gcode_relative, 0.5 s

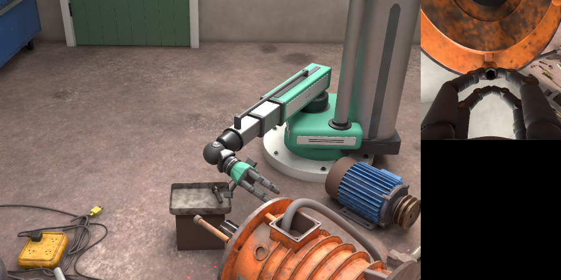R 247 742 305, -72 68 -15, -44 -61 -66, 15, tips 19 -16 146, 18 16 146, -18 5 143, -18 -5 143. Camera 349 1907 1184, 6 -86 -51, -100 -6 -1

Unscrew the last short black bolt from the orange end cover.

G91 G1 X-1.2 Y-6.0 Z-16.2 A41.8 B-40.8 C-5.0 S0.4
M100 (middle) 0.0 -0.2 1.4
